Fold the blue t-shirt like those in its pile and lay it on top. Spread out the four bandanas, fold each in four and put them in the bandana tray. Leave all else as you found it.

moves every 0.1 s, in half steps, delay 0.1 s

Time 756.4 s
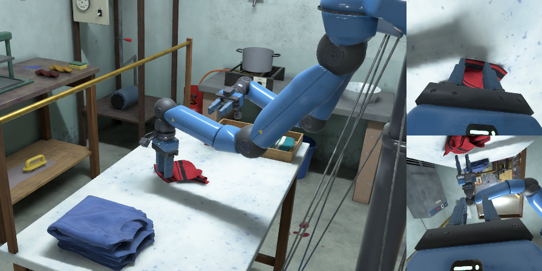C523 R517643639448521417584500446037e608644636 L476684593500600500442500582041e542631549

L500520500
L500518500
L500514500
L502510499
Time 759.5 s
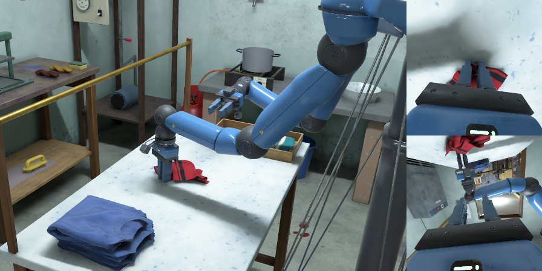C523 R517642639448521417584500447037e608644636 L476690593499600501442499581018e543631549

hold
hold
hold
L503508497497500499496
hold
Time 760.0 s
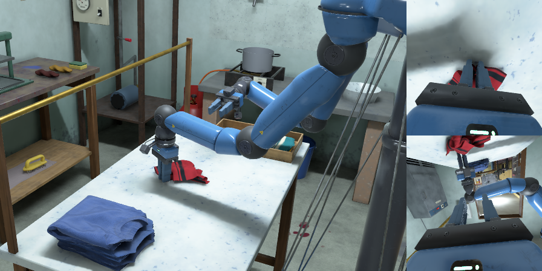C523 R517642639448521417584500446037e608644636 L476690593499600501441499581013e543631549

hold
hold
L503508497499500498497
hold
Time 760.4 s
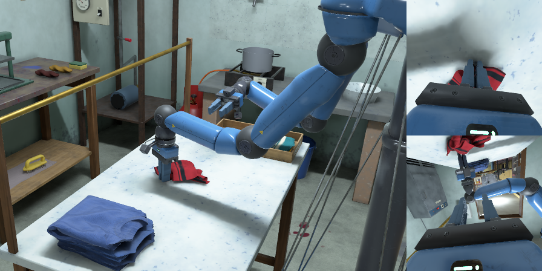C523 R517642639448521417584500446037e608644636 L476690593499600501441499581003e543631549

L502508499497500499505
hold
L503508497498502501495
hold
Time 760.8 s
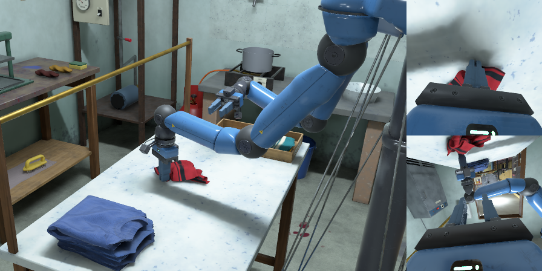C523 R517642639448521417584500447037e608644636 L476690593499600500442499581003e542631549

L502508499499500498500
L502508499
hold
hold
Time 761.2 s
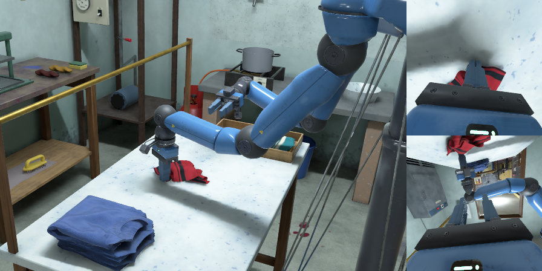C523 R517642639448521417584500446037e608644636 L476690593500600501442499581002e542631549

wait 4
L501498497501500502500
L501484497503500503500
L502466499506502504500
L503452501509502505500
